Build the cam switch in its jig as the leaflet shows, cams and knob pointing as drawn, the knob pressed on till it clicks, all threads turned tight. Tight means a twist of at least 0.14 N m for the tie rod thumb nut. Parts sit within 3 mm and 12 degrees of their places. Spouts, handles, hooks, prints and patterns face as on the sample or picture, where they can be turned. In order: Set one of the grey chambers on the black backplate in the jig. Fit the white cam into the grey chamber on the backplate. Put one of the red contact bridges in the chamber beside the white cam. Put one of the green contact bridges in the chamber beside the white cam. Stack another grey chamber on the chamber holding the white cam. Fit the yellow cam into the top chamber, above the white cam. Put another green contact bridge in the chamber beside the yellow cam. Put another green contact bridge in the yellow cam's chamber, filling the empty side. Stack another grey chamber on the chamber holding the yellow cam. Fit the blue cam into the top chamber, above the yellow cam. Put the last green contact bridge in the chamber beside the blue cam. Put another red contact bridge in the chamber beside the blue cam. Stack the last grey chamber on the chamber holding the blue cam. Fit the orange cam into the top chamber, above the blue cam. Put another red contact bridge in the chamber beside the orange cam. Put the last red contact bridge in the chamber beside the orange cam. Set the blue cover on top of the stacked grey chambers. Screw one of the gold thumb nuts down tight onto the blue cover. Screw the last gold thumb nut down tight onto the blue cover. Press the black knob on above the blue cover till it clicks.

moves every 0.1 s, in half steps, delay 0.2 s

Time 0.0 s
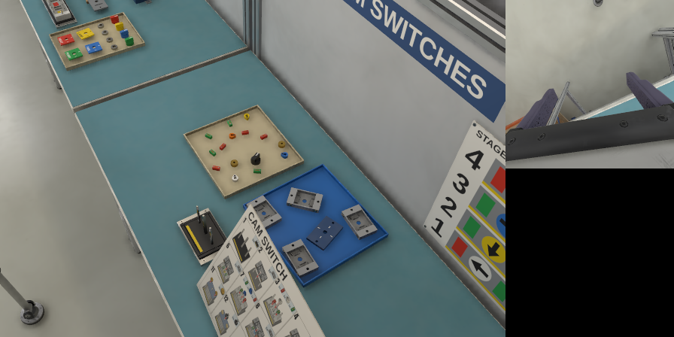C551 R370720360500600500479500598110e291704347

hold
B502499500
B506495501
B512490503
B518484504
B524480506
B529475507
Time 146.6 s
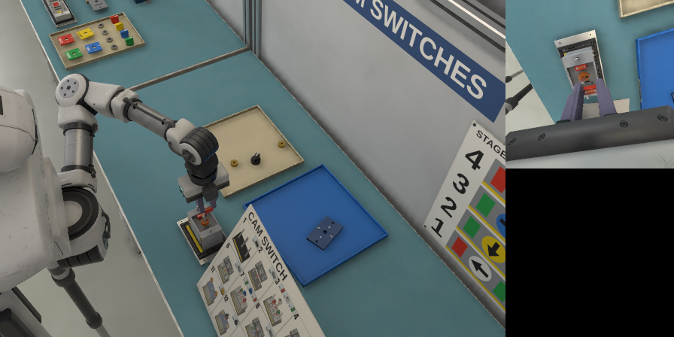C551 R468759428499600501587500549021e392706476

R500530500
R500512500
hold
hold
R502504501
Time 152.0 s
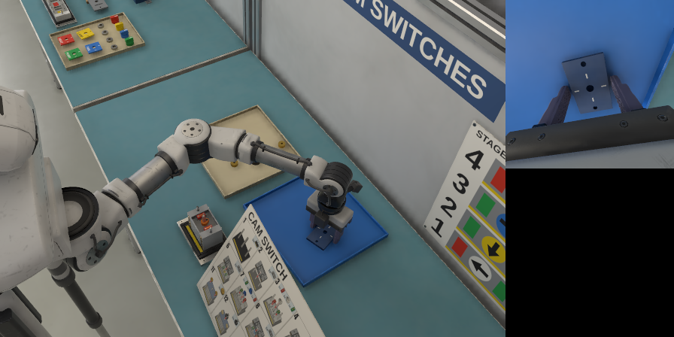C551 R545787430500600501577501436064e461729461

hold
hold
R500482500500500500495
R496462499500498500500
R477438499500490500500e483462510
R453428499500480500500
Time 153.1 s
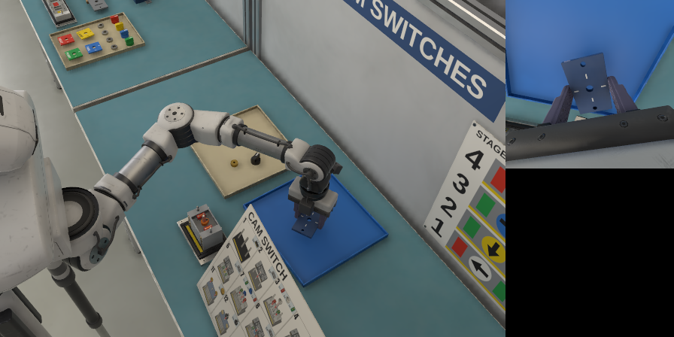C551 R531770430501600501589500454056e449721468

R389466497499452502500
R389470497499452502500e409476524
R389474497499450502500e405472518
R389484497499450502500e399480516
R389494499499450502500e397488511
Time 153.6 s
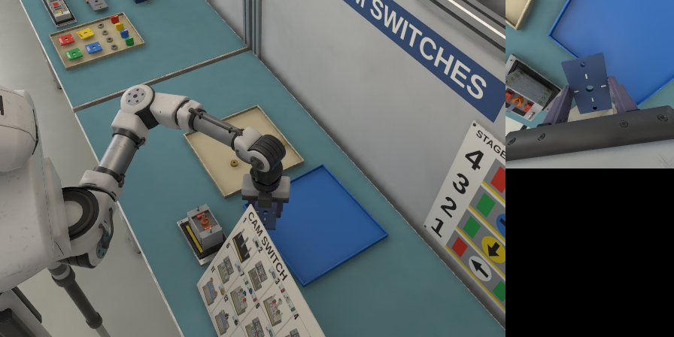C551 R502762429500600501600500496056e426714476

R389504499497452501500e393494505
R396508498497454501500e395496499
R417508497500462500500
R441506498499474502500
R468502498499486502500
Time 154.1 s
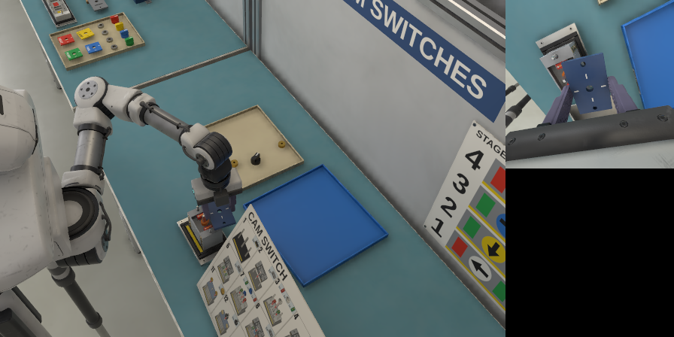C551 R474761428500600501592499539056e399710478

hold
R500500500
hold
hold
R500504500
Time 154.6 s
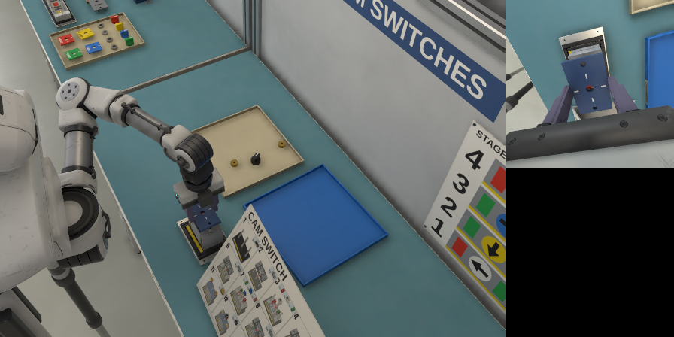C551 R466761428500600501586500550056e391711477

R500510500500502500500
R500514500
R500516500
R500520500
R500524500
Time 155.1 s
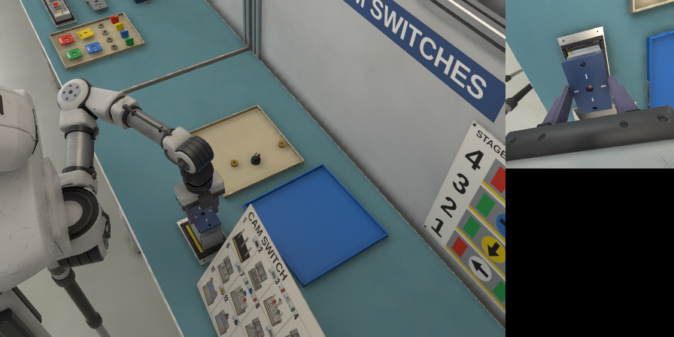C551 R466763428500600501587500550056e391712478

R500522500e500504500
R502516501
R500510500
R500504500
hold
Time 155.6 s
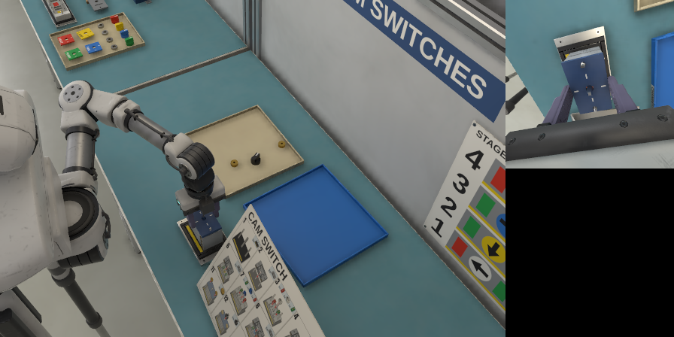C551 R466769428500600501587500550056e391713478

hold
R500502500500500500510
R500502500500500500507
hold
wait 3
R500484500
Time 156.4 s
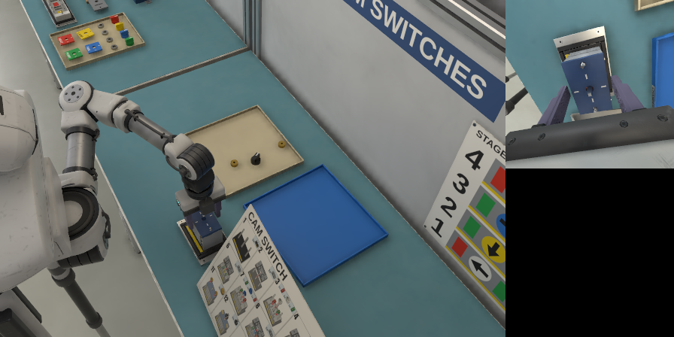C551 R466769428500600501587500549063e391714478

R500456500
R504442517500486500500
R514446546500462500500e479464487
R520466575500440500467
R526490592500424500500
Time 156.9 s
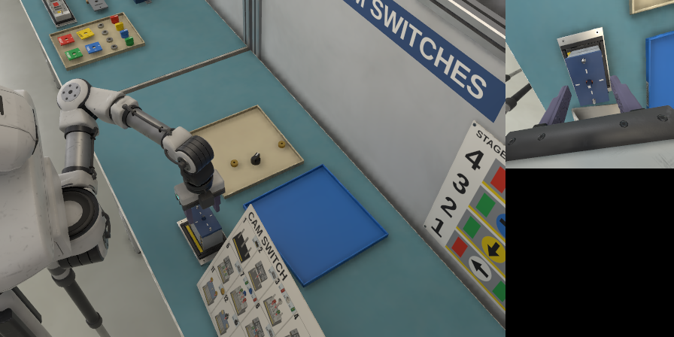C551 R466762429500600501585500552063e390711477

R528512599500418500500e481486493
R529524600501418498500e491490494
R528534597501420498500e499494497
R526542596501420498500
R525546594502422501500
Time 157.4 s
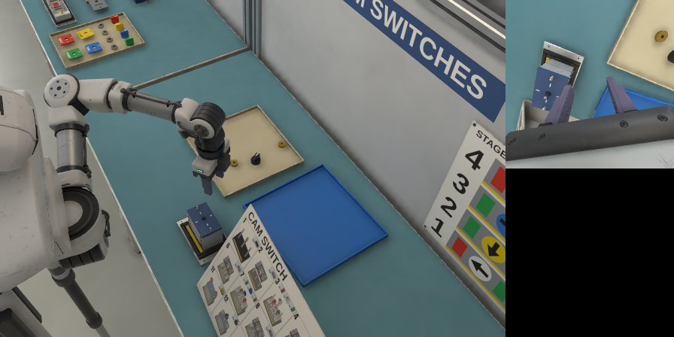C551 R472760452500600500535500594046e385706475

R526548592502424501500
R526548592501424498500e523512507
R525548589501426498500
R522544575503436499500
R518538557502452501500
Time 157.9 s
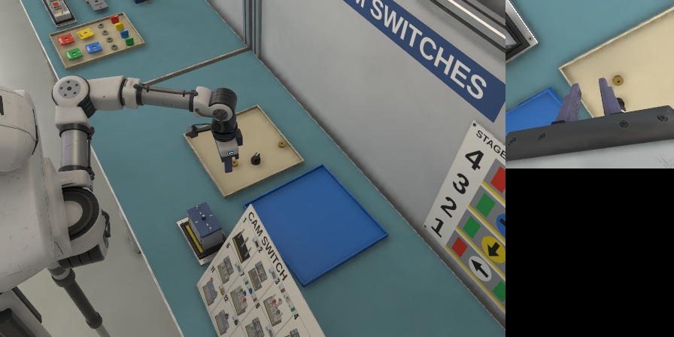C551 R479771477500600501465499594030e389708476

R512524535500470500500
R505510515
hold
R500500500
hold
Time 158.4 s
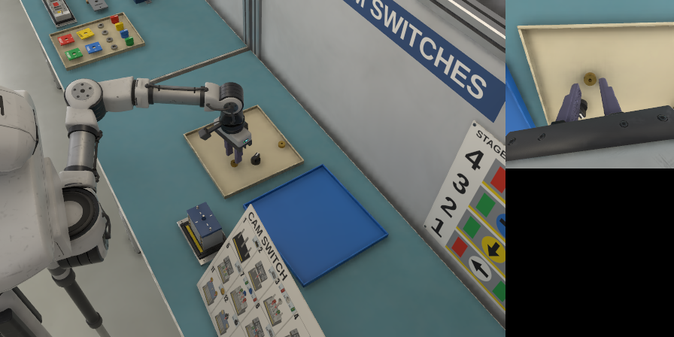C551 R482779490500600501433499574030e393712478

R500510500
R500524500e504504501
R501532498
R501526498
R500520500
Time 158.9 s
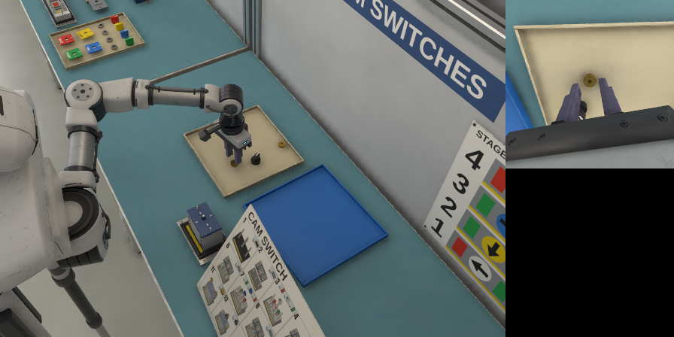C551 R482781491500600501433499574030e393713478

R500516500
R500512500
hold
hold
R500500500500500500488
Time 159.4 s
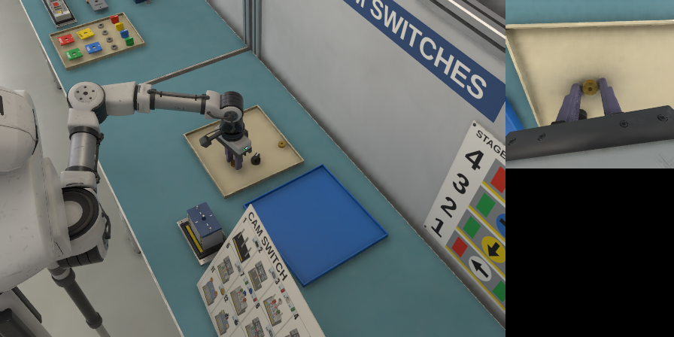C551 R482786490500600501433499575030e394715479

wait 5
R500500500500500500496
hold
hold
R500482500
R499462497500498500500
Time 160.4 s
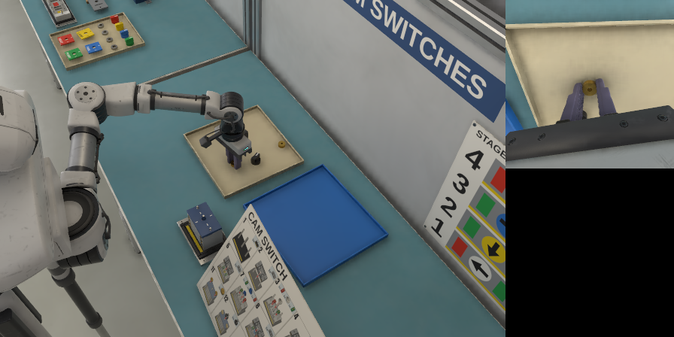C551 R482787491500600501433499575021e394715479

R493442484502486501500e491462490
R487432467500472500500e482452486
R477436444500452500500e475446482
R469450425500438500500e467468485
R465460415500430500500e462484487
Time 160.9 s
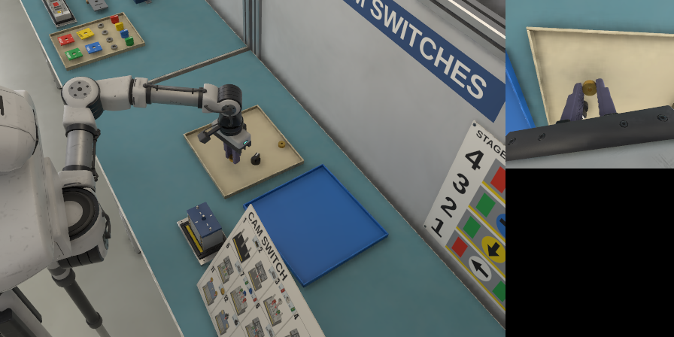C551 R481776487500600502426499567021e392709477

R465462413498426499500e465494491
R464462413498426499500e469492490
R464464413498426499500e473496492
R462470410498424499500e478496491
R463480408497422501500e484502496
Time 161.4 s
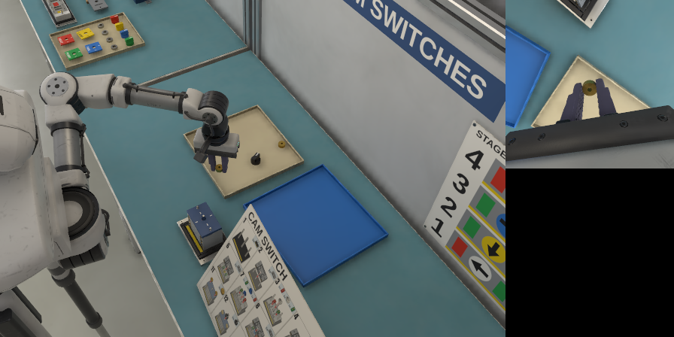C551 R473764466500600502401500512021e383703473

R464494411497424501500e488502497
R468504418498430499500e490488492
R474508434498444499500
R482506454500462500500
R490504477500480500500
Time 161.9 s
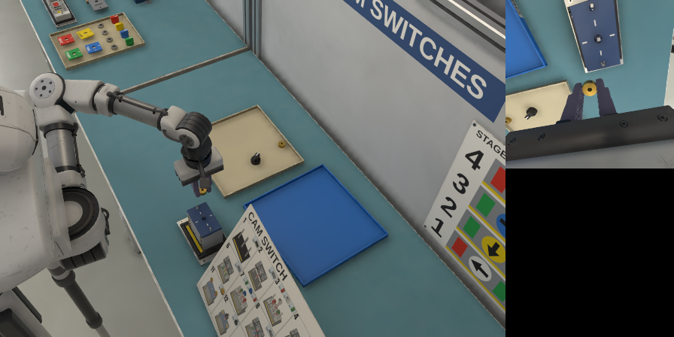C551 R463761443500600502415501447021e378701471

hold
R500500500
hold
hold
R501506498
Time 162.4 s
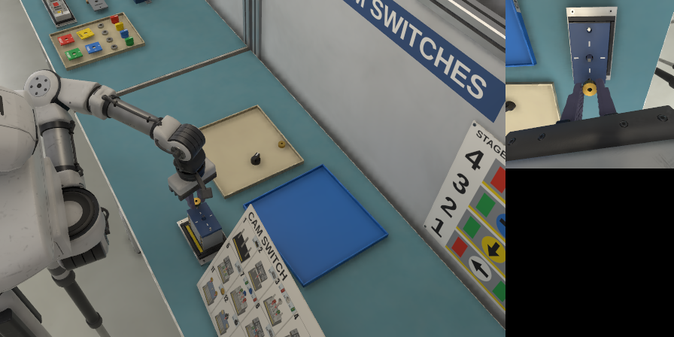C551 R461761436500600502426501433021e377698470

R501514498498498499500
R502516501
R502514501
R500514500
R498512499
R500506500
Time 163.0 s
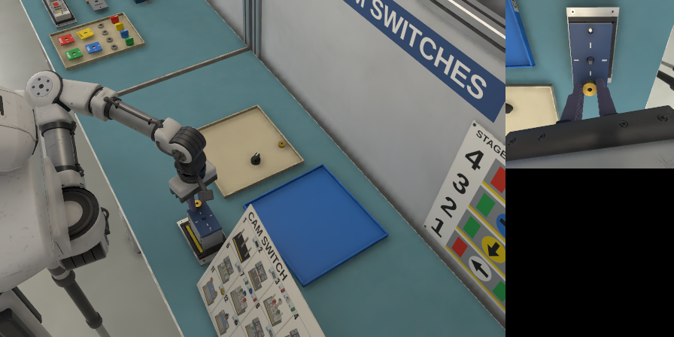C551 R461764436500600501427501432021e378699471

hold
hold
R500502500500548500500
R500502500500598500500e506544517
R500502500500620500500
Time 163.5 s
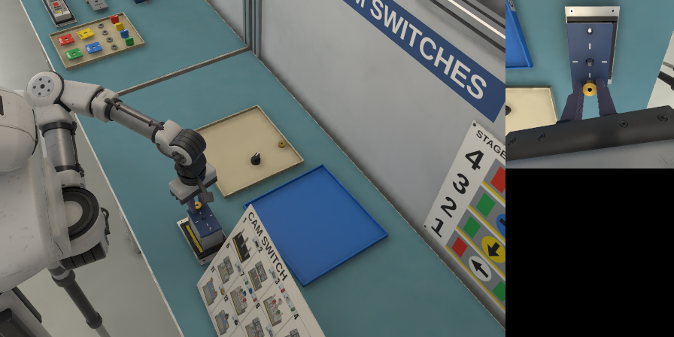C551 R461766436500600501425501434021e378700471

R500502500502622501500
R500502500502620501500e510552517
R502502501500620500500
R502502501500622500500e510548513
R500502500500622500500
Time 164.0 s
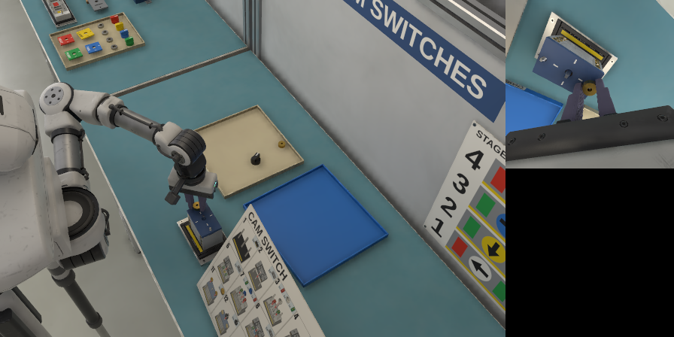C551 R461766436500600501406500534020e380713476

R500502500500620500500e507526505
R500500500500620500500e502506501
R500500500500620500500e502506501
R500500500500620500500e503498499
R500500500502620501500e504502501
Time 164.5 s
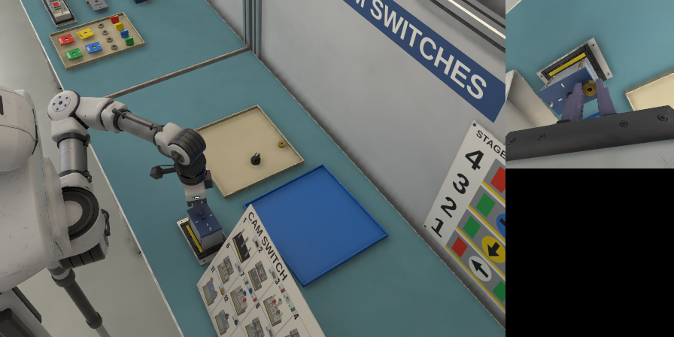C551 R461766436500600501477500597020e382721478

R501500498502622501500e502492501
R501500498500622500500e502502501
R500500500500620500500e501496498
R500500500500620500500e500500500
R500500500500620500500e502504501
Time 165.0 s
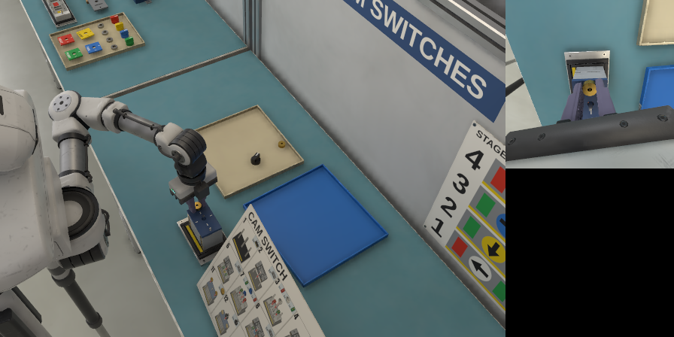C551 R461766436500600501582500557020e382722478

R500500500500622500500e503498499
R500500500500622500500e503498499
R500500500500620500500e499490497
R500500500500620500500e504504500
R500500500500620500500e498496499
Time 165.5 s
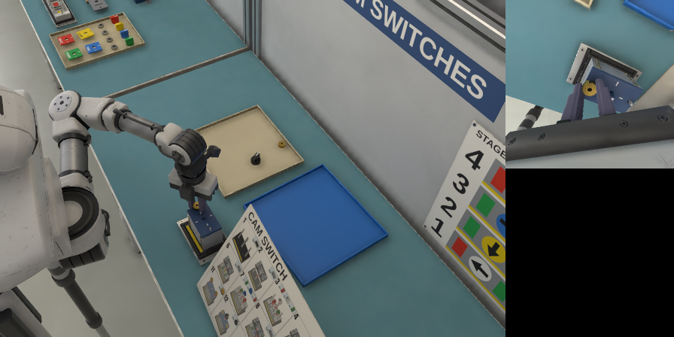C551 R461766436500600501588501453020e382722478

R500500500500620500500e500502500
R500500500502620501500
R500500500500614500508e515540506
R500500500500576500500
R500500500500532500500
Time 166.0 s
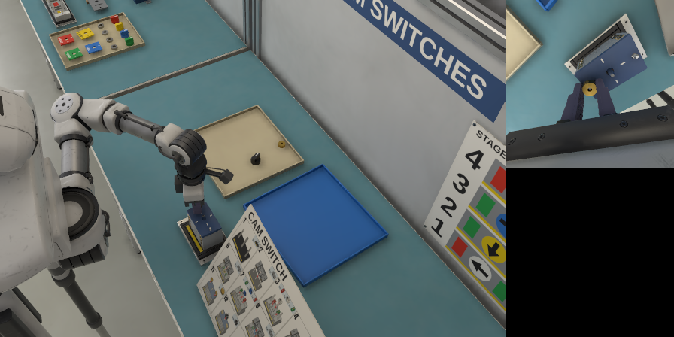C551 R461766436500600501499501400020e383723478

hold
hold
R500500500500500500500
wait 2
R500500500500454500500e494482498
R500500500500408500500e487462495
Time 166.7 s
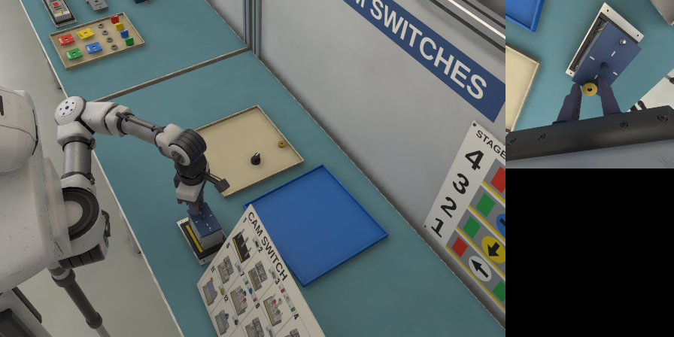C551 R461766436500600501475501403028e384727479

R500500500500388500500
R500500500500388500500e488456491
R500500500500386500500
R500500500500386500500e487452489
R500500500500388500500
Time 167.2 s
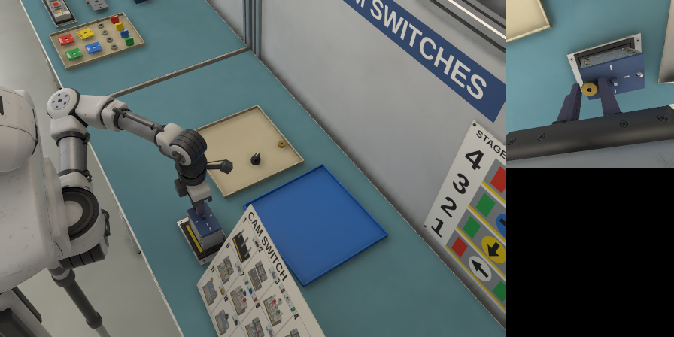C551 R461766436500600501546501411028e382719477

R500500500500388500500e489450485
R500500500500386500500
R500500500500386500500e490450481
R500500500501386498500e495480491
R500498500501388498500
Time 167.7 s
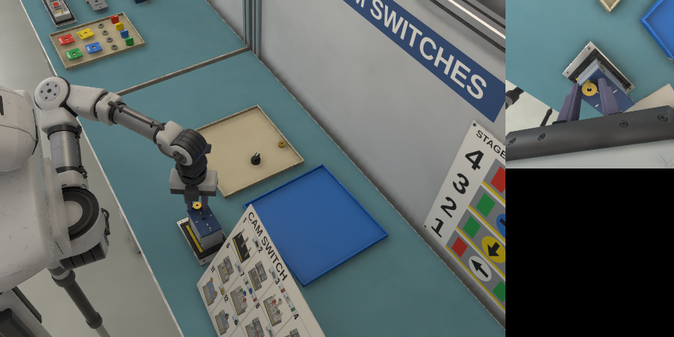C551 R461766436499600501600501504028e379707474

R501500498498388499500e499506502
R500500500500386500500
R500500500500386500500e501508503
R500500500500388500500
R501500498498388499500e500510504
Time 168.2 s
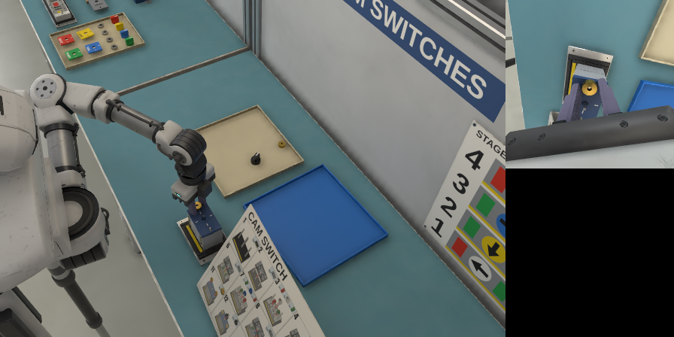C551 R461766436500600501548499588028e378703472

R500500500500386500500
R500500500500386500500e501506503
R500500500500386500500
R500500500500388500500e501508503
R500500500500388500500
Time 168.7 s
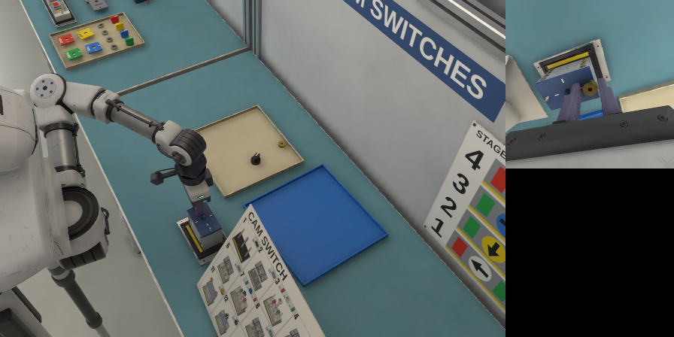C551 R461766436500600501459499591028e378703472

R500500500500386500500e500508504
R500500500500394500490
R500500500500430500500
R500500500500478500500
R500500500500538500500
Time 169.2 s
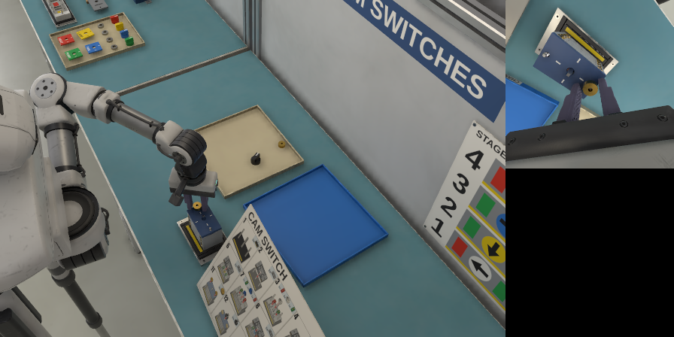C551 R461766436500600501400500507028e379702472

R500500500500586500500
R502500501500610500500
R502500501500614500500e506550517
R502500501500614500497
R502502501500614500500
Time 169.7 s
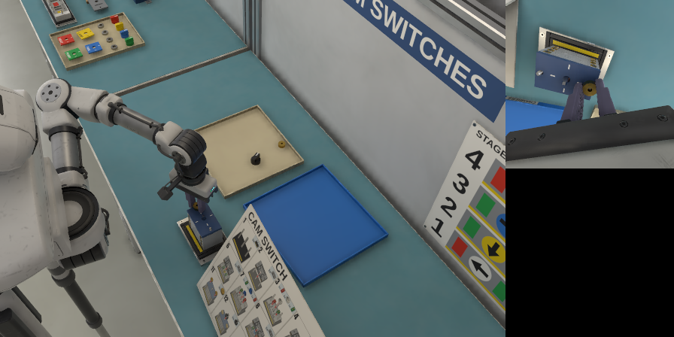C551 R461766436500600501419499559020e380709475

R502502501500614500500e510548513
R502502501500614500500
R503502499500614500500e504520506
R503502499500614500500e499502502
R503502499500614500500e499502502
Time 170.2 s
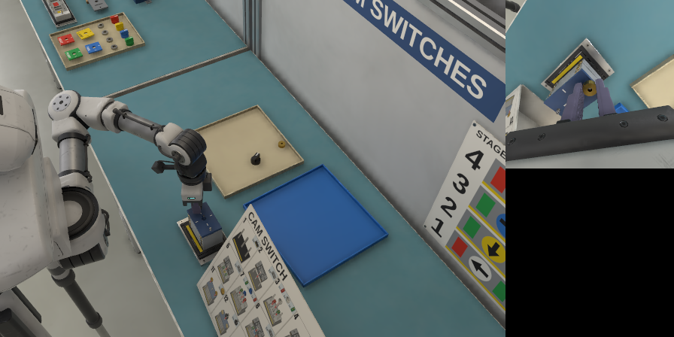C551 R461766436500600501508499600020e382721478

R503502499500614500500e500498500
R503502499498614499500e504506500
R501502498498614499500e501500498
R501502498500614500500e497500501
R501502498500614500500e502502501
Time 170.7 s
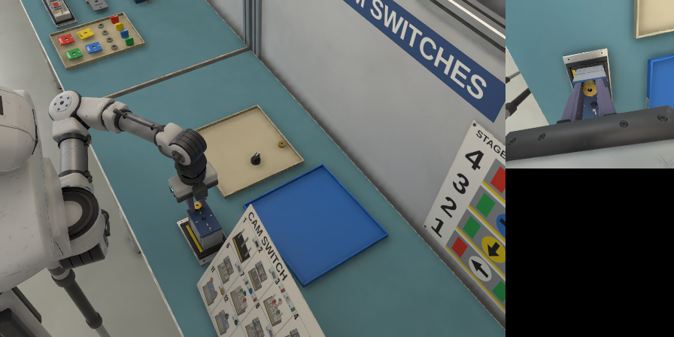C551 R461766436499600501590500544020e382722478

R501502498500614500500e503498499
R501502498500614500500e502504501
R501502498500614500500e498496499
R501502498499614502500e499500502
R501502498499614502500e500494500
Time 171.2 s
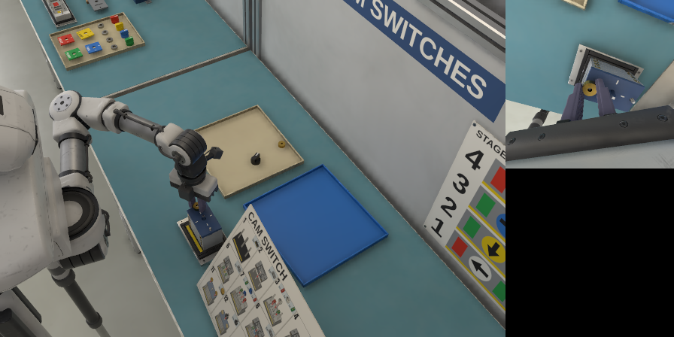C551 R461766436500600501589501455020e383722478

R500502500499614502500e500498500
R500502500500612500500e499516504
R500502500500606500508
R500502500500570500500
R500502500500530500500
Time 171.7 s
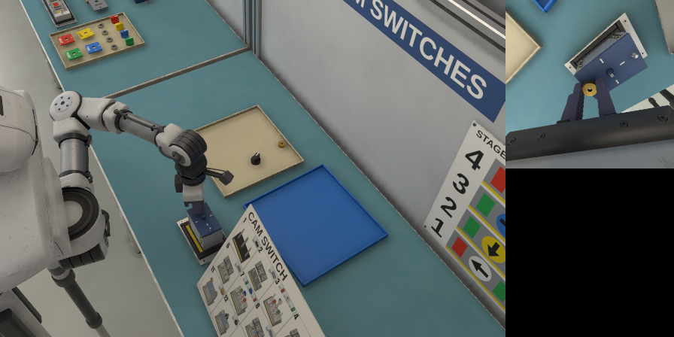C551 R461766436500600501498501400020e383722478

hold
hold
hold
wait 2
R500500500500454500500e493478497
R500500500500408500500e488456493
